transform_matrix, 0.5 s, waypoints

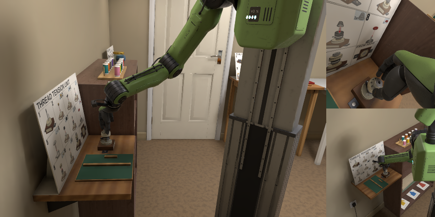R 309 -506 88, -2 -4 -100, -35 -93 4, 29, tips 16 24 125, 24 69 126, 6 68 125, -10 40 66. Base. Camera 849 269 516, -72 -61 -34, -66 75 4
matrix: 0.935 -0.353 -0.017 0.309 -0.354 -0.935 -0.036 -0.506 -0.003 0.039 -0.999 0.088; gripper: 0.029; thumb: 0.016 0.024 0.125; index: 0.024 0.069 0.126; middle: 0.006 0.068 0.125; ring: -0.010 0.040 0.066
base: 0.000 0.000 0.000

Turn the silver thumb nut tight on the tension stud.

matrix: 0.976 0.220 0.008 0.309 0.220 -0.975 -0.045 -0.506 -0.002 0.045 -0.999 0.088; gripper: 0.030; thumb: 0.015 0.025 0.125; middle: 0.006 0.069 0.125
base: 0.000 0.000 -0.001
